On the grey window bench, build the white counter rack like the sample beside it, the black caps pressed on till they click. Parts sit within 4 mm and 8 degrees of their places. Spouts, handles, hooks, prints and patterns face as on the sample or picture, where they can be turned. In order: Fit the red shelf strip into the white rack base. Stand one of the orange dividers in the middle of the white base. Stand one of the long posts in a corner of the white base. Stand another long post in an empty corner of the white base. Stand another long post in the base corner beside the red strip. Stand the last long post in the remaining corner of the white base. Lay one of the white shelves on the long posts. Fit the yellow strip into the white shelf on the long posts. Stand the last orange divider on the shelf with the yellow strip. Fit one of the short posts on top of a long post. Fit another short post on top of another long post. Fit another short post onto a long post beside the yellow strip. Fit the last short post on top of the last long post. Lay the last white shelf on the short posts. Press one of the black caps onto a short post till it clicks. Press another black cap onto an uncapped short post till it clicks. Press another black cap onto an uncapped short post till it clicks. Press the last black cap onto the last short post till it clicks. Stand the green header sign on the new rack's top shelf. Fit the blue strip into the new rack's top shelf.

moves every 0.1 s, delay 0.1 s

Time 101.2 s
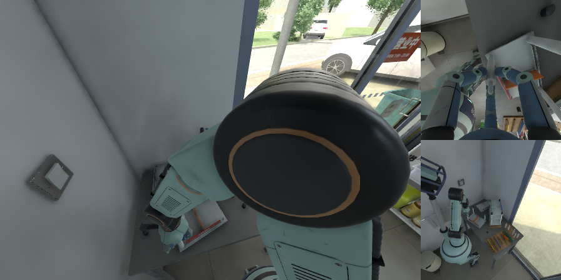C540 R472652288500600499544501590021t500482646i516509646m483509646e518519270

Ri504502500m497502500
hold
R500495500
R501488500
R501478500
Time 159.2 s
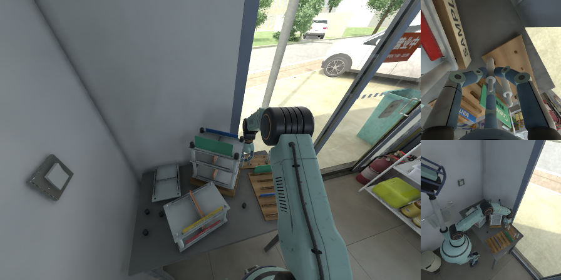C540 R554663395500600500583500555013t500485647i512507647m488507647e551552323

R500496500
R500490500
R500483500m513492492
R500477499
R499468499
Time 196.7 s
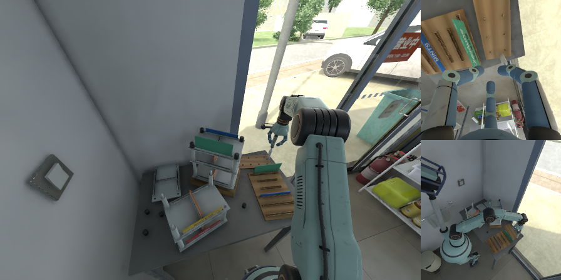C540 R598639404500600499559501581029t500477646i520512646m481511646e573559324

R512524523
R506518511
R502510504
R500504501
R500501500500500500500
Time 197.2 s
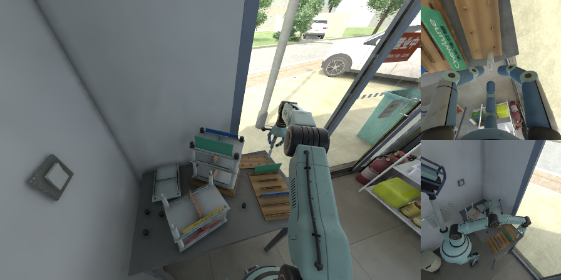C540 R602647410500600499559500581029t500477646i520512646m481511646e576572329

R500500500
hold
hold
R499503500
R499508500
R500515500
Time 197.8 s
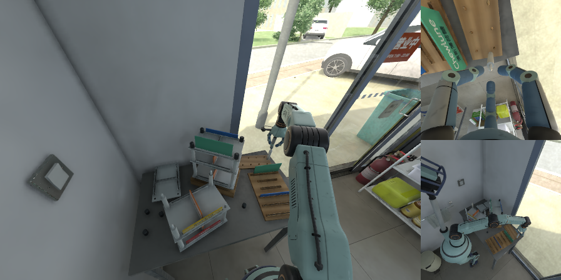C540 R602649410500600499559500581029t500477646i520512646m481511646e576573329

R500521500
R500525499
R500526499
R500520500
R500513500
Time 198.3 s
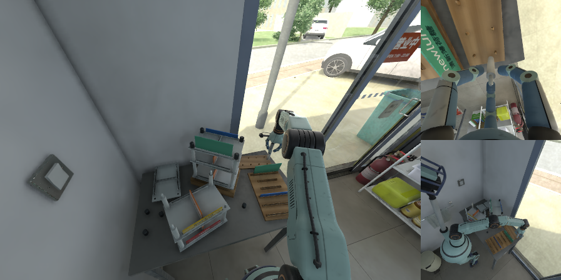C540 R602661410500600499559501581029t500477646i520512646m481511646e576577331

R500506500
hold
R500500500
hold
Rt500503500i497498500m502499500
Rt500504500i496498500m504498500
Rt500504500i496498500
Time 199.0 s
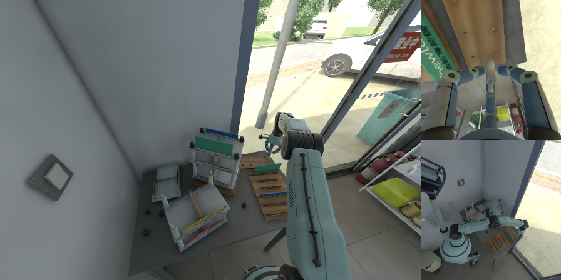C540 R602663410500600499559500581028t500478646i519511646m481511646e576578331

Rt500504500i496497500m504498500
Rt500504500i496497500m504498500
Rt500504500i496497500m504498500
Rt500504500i496498500m504498500
Rt500501499i498499499m501499499
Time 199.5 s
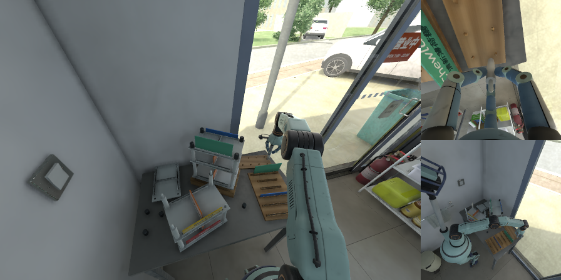C540 R602663410500600499559500581016t500484647i514508647m486508647e576578331

Rt500504497i493496496m506496496
Rt500508495i488493493m511493493
Rt500510495i487492492m513492492
R500495500m513493493
R500489500i488493493
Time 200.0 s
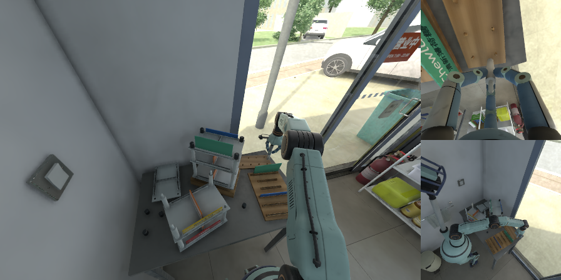C540 R602663410500600499559500581013t500485645i512507646m487507645e576578331

R499482499
R497477496m512493494
R492473486
R485471474
R479471465
